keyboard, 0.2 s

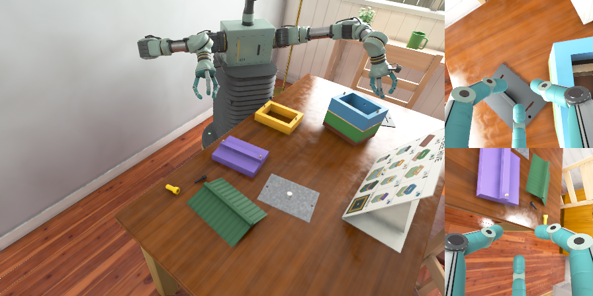R -48 605 1001, 12 64 -76, -78 -42 -47, 50, tips 0 -33 146, 28 17 146, -28 17 146. L 767 621 1076, 41 87 -29, -58 0 -82, 38, tips 0 27 147, 23 -13 147, -23 -13 146. Base. Camera 807, 2 68 74, 100 -3 0

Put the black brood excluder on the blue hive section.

L> d13 f28 w23 i2 q6 j5
